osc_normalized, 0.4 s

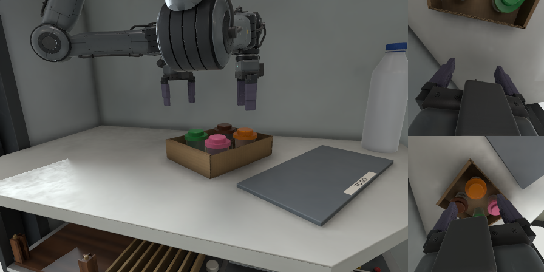R 349 -16 166, 0 0 -100, -47 -88 0, 94. L 249 223 162, 0 0 -100, -99 -13 0, 94. Base. Camera -125 -553 265, 50 82 -27, 85 -52 -3

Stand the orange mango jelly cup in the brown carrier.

done
